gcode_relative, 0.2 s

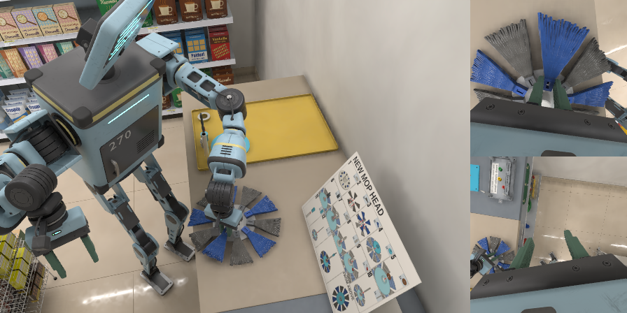R 437 -423 356, 32 -14 -94, -39 -92 0, 60. L 514 -29 36, -1 1 -100, -98 -18 1, 19. Base. Camera 966 -489 1073, -44 53 -73, 80 60 -5

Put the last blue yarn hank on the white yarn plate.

T2 G91 G1 X-0.4 Y0.7 Z-10.1 A0.0 B0.0 C0.0 S11.5
